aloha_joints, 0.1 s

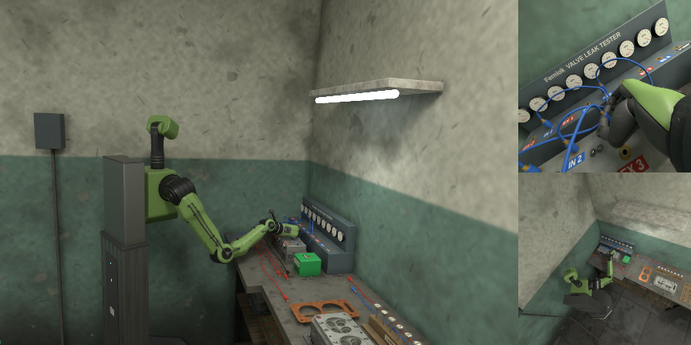R joints 23 19 90 -44 91, 702 -306 904, 81 39 -45, 44 -90 2, 1, tips 19 35 106, 19 57 109, 6 46 62, -10 44 55. Torso joints 636. Base. Camera -682 -1425 1513, 69 71 -16, 72 -69 5
[0.393, 0.333, 1.563, -0.773, 1.589, 0.01, 0.019, 0.035, 0.106, 0.019, 0.057, 0.109, 0.006, 0.046, 0.062, -0.010, 0.044, 0.055, 0.636, 0.000, 0.000, 0.000]

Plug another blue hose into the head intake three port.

[0.379, 0.336, 1.562, -0.761, 1.582, 0.01, 0.021, 0.060, 0.089, 0.025, 0.031, 0.088, 0.006, 0.046, 0.062, -0.010, 0.044, 0.055, 0.635, 0.000, 0.000, 0.000]
